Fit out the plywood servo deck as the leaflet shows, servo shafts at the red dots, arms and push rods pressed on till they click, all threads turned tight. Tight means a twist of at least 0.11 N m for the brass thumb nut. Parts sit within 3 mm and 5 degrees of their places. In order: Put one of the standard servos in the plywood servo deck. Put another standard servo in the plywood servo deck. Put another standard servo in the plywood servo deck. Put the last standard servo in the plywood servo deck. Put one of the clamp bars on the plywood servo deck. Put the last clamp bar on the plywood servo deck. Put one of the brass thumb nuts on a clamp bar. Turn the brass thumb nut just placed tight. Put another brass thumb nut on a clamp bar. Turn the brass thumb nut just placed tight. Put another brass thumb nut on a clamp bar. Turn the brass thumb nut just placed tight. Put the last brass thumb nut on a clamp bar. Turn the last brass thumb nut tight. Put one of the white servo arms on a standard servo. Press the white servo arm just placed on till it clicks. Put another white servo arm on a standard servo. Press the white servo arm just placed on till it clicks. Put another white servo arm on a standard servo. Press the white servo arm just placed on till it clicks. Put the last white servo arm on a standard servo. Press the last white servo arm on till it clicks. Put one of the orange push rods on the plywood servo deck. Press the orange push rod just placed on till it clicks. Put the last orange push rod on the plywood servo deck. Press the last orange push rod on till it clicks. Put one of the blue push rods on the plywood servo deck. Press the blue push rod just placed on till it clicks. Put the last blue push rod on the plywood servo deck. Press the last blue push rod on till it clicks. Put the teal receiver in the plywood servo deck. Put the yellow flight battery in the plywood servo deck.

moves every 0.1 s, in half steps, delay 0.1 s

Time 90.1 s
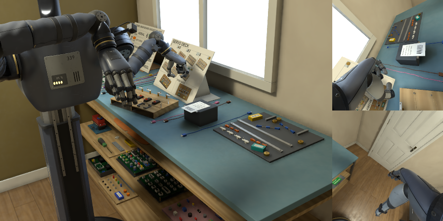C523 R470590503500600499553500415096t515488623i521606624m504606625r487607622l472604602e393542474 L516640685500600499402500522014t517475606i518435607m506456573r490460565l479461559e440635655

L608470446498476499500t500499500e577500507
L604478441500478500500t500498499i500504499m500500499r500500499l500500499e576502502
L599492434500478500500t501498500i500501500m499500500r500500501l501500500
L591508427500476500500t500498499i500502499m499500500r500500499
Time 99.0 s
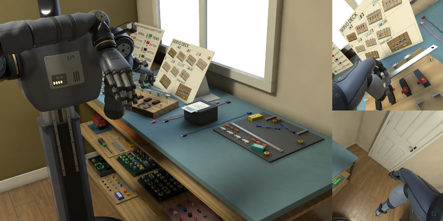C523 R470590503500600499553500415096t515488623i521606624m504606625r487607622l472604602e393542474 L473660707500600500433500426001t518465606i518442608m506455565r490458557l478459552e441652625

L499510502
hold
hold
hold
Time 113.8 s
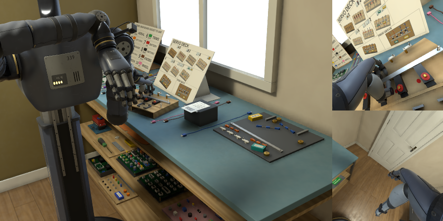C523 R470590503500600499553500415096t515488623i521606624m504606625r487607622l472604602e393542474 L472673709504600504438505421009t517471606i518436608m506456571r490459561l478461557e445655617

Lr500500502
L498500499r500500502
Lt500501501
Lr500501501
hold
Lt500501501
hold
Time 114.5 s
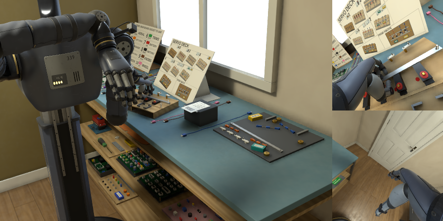C523 R470590503500600499553500415096t515488623i521606624m504606625r487607622l472604602e393542474 L471673708504600504438505421009t517470606i518435608m506456572r490460564l479461558e445655616

hold
L500494500t500501501
L500486500
L503468499i500501500r500500501l500500501
L505452499t500499500m500500501
L518434497m500500502r500500502e510496530
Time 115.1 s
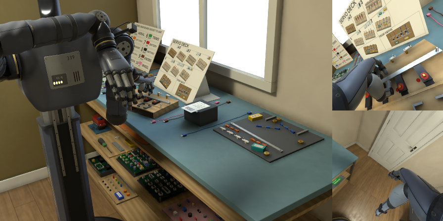C523 R470590503500600499553500415096t515488623i521606624m504606625r487607622l472604602e393542474 L472670708504600504438505421009t517471607i518436608m506456572r490460564l479461558e444655618

L534424495500502500500l500500501e521494539
L556418492500504500500
L574418489500506500500
L585418486499508502500
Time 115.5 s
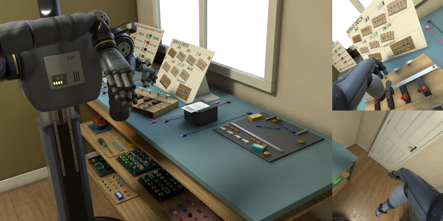C523 R470590503500600499553500415096t515488623i521606624m504606625r487607622l472604602e393542474 L479655707504600504437506422008t517470607i518436608m506457574r490460566l478461559e448654625

L592422483497508501500
L593428477498508499500e542476554
L593436470500506500500e513472555
L591452457500506500500e488472551
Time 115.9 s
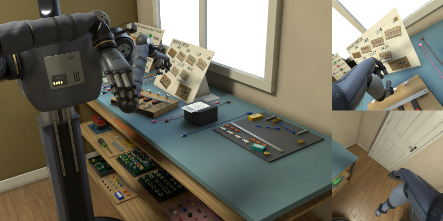C523 R470590503500600499553500415096t515488623i521606624m504606625r487607622l472604602e393542474 L498638703504600503433505426008t517470607i518436608m506456574r490460566l478461559e457649637

L591470443500508500500e496478537
L590488428497508501500e524492510
L591498419497508501500e546502493
L592502418498508499500
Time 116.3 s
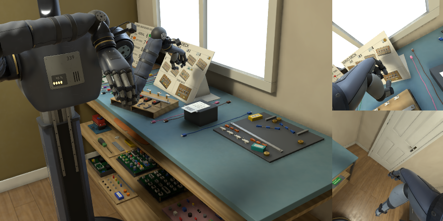C523 R470590503500600499553500415096t515488623i521606624m504606625r487607622l472604602e393542474 L518631691503600503429504429008t517470607i518436608m506456574r490460566l478461559e458645645

L591502415500508500500
L590500417500506500500
L590502417498506499500
L590502417497508501500
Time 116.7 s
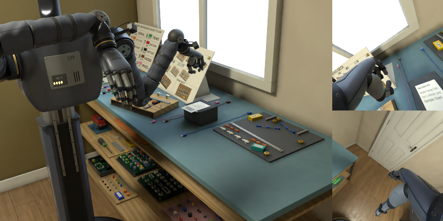C523 R470590503500600499553500415096t515488623i521606624m504606625r487607622l472604602e393542474 L537631673502600503426504433008t517470607i518436608m506456574r490460566l478461559e470645642

L590502417499508502500
L590502417500508500500
L591502415498508499500e561482483
L590502417498508499500
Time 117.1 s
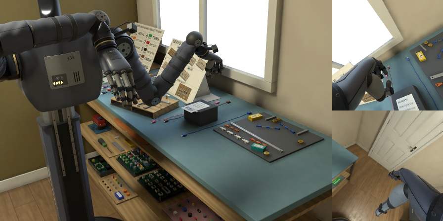C523 R470590503500600499553500415096t515488623i521606624m504606625r487607622l472604602e393542474 L557632655502600502422502437008t517470607i518436608m506456574r490460566l478461559e483643638

L589502416499508502500
L586504416499508502500
L583510417498506499500
L570524416498506499500e540492457
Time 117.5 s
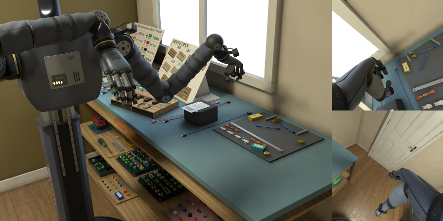C523 R470590503500600499553500415096t515488623i521606624m504606625r487607622l472604602e393542474 L576632637500600502419501442008t517470607i518436608m506456574r490460566l478461559e497638633

L553540417498508499500
L531560418498508499500
L515578418498508499500
L505590419498508499500
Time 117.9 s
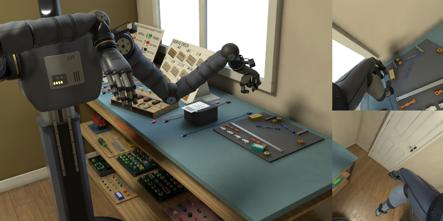C523 R470590503500600499553500415096t515488623i521606624m504606625r487607622l472604602e393542474 L588639621500600501416501445008t517470607i518436608m506456574r490460566l478461559e503637625

L502590424498506499500
L501588437498506499500
L501582452
L499570471500502500500
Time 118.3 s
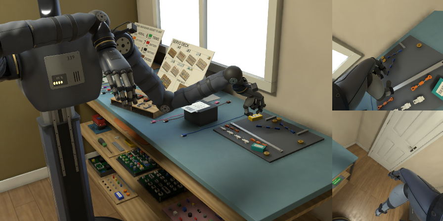C523 R470590503500600499553500415096t515488623i521606624m504606625r487607622l472604602e393542474 L589660603500600500413500450008t517470607i518436608m506456574r490460566l478461559e498643617

L499556486
L499540495e488506504
L498524499
L499510502
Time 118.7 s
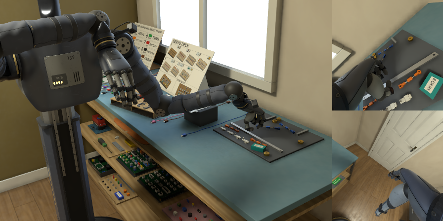C523 R470590503500600499553500415096t515488623i521606624m504606625r487607622l472604602e393542474 L589672599500600500413500451008t517470607i518436608m506456574r490460566l478461559e495646615

hold
L500500500
L500500500
hold
Le509486536
L500498500e521468569
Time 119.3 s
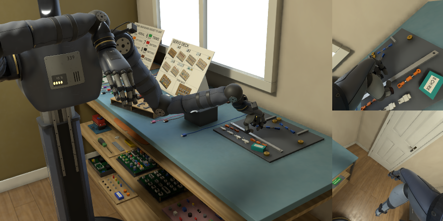C523 R470590503500600499553500415096t515488623i521606624m504606625r487607622l472604602e393542474 L589674599500600500413500451008t517470607i518436608m506456574r490460566l478461559e494646615

Le528456580
Le530450574
Le533442569
Le534436563
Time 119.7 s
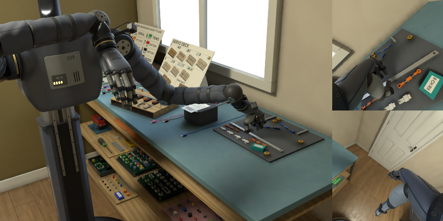C523 R470590503500600499553500415096t515488623i521606624m504606625r487607622l472604602e393542474 L589674599501600501413501451008t517470607i518436608m506456574r490460566l478461559e500638631

Le537432555
Le536426548
Le539420540
Le538422530
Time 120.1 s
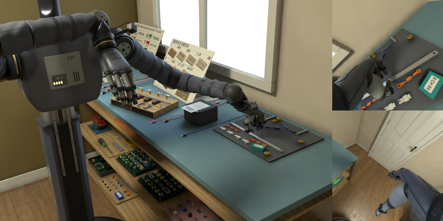C523 R470590503500600499553500415096t515488623i521606624m504606625r487607622l472604602e393542474 L589674599501600501413501451008t517470607i518436608m506456574r490460566l478461559e508623642

Le525448517
hold
hold
L500500500
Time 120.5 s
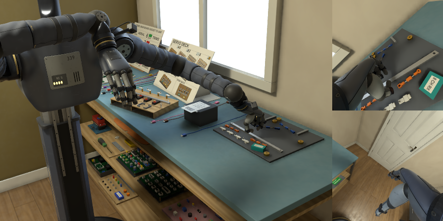C523 R470590503500600499553500415096t515488623i521606624m504606625r487607622l472604602e393542474 L589674599500600501413501451008t517470607i518436608m506456574r490460566l478461559e513612646

hold
L500502500
L500506500500502500500
L499514497
L499522497
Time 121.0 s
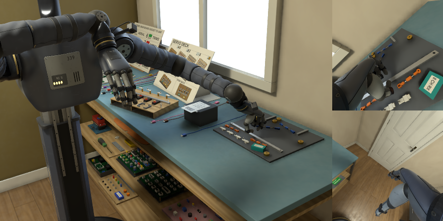C523 R470590503500600499553500415096t515488623i521606624m504606625r487607622l472604602e393542474 L589674599500600500413500451008t517470607i518436608m506456574r490460566l478461559e513612646

L499524497497500501500
L500522500
L500516500
L500510500
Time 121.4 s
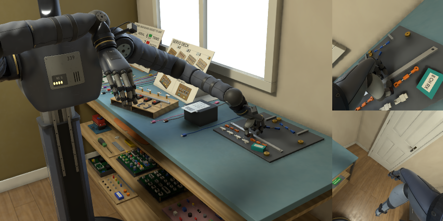C523 R470590503500600499553500415096t515488623i521606624m504606625r487607622l472604602e393542474 L589679599500600499413499451008t517470607i518436608m506456574r490460566l478461559e512615645

L499506502
hold
hold
L498502499i499499500
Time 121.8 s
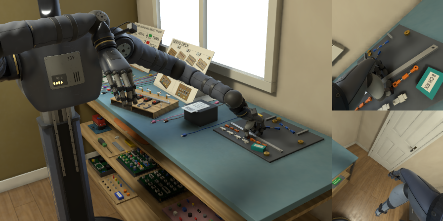C523 R470590503500600499553500415096t515488623i521606624m504606625r487607622l472604602e393542474 L589681599500600499413500451008t517470607i518436608m506456574r490460566l478461559e512616645

hold
L500502500
hold
L500502500t500501500
hold
Lt500496500i500504501
Lt500495500
Li500505501
Li501505500
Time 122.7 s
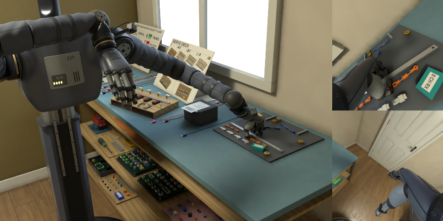C523 R470590503500600499553500415096t515488623i521606624m504606625r487607622l472604602e393542474 L589681599500600499413500451004t517467607i518438608m506456574r490460566l478461559e512616644

Li501505500
Lt500502499i500501499
Lt500500498i500502498m500500498r500500498l501499499
Lt500498498m500500497r500500497l501499497
